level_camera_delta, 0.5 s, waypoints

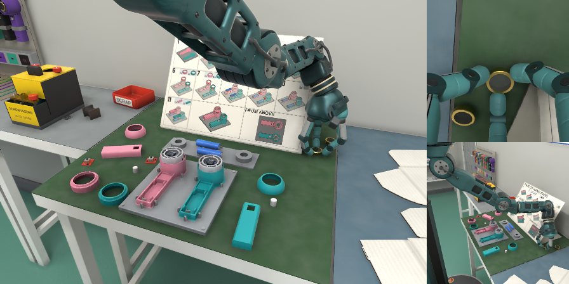R 271 406 645, 1 100 0, -79 0 62, 27, tips 0 -19 152, 20 12 152, -19 11 152. Base. Camera 422, 0 51 86, 100 0 0

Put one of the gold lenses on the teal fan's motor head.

R499491496500500501484t500508497i491495497m507496497 B500500500
